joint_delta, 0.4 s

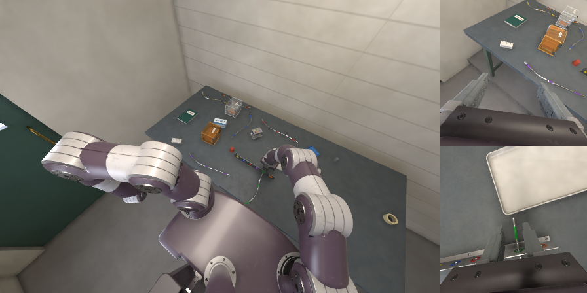R joints -31 66 27 61 128 -14 84, 527 39 52, 35 -2 -94, -7 -100 -1, 36. L joints 120 20 52 112 95 51 -7, 93 481 216, 66 40 -64, 51 -86 -2, 94. Torso joints 920. Base. Camera -2 44 907, 45 32 -83, 58 -81 0

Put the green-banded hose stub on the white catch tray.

R500520499485498502503488 B500500500
